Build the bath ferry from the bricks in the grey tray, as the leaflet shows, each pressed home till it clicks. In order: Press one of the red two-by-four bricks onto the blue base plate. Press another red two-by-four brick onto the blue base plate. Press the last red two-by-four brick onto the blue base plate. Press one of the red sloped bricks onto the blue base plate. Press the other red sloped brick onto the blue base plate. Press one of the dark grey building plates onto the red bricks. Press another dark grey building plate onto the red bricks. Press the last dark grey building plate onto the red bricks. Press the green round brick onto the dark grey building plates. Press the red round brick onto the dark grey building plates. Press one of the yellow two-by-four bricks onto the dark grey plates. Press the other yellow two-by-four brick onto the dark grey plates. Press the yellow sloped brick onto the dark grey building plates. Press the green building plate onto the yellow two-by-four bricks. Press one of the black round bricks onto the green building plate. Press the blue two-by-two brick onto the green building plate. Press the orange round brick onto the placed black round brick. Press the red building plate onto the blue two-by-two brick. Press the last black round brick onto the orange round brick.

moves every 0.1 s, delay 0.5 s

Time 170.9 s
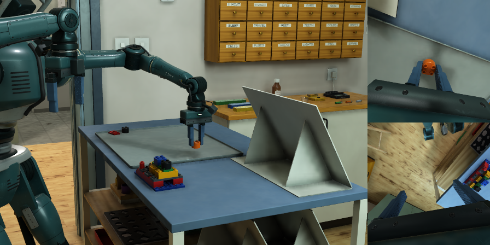C512 R423557554500600499532501595110e370515502 L507613675500600500412500453030e450537718

L481488441499502500500e510491464
L482489442500502500500
L482492442500502500500
L481495441
L482500445500502500500
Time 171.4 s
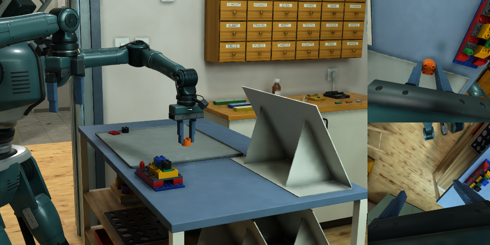C512 R423557554500600499532501595110e370515502 L497603643500600500410500456030e456533703

L484503449
L489505463499501500500
L493506477
L497504490
hold
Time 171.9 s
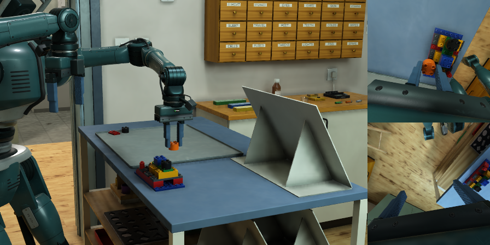C512 R423557554500600499532501595110e370514502 L488600612500600501409500459030e459531679

L500500500
hold
hold
L501503500
L501506500
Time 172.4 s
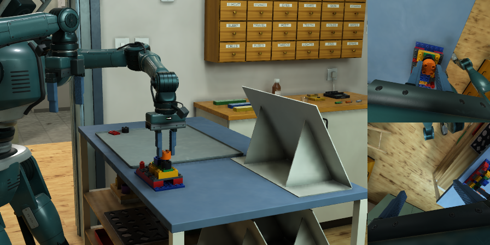C512 R423557554500600499532501595110e370514502 L484602600500600500409500460030e459533669

L501506500
L501504500
hold
hold
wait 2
L500505501
